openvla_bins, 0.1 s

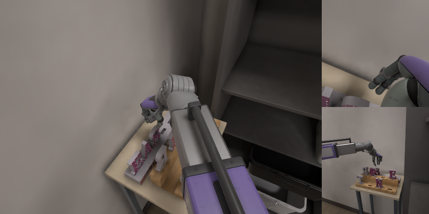R -26 53 678, 9 71 70, -68 -47 56, 30, tips 15 25 122, 24 70 123, 6 70 123, -8 30 72, -18 30 65. Base. Camera 673, -7 -70 -71

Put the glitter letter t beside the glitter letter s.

129 126 120 128 146 147 85 128 128 128 128 128 128 128 128 128 128 128 128 128 128 130 128 128 128
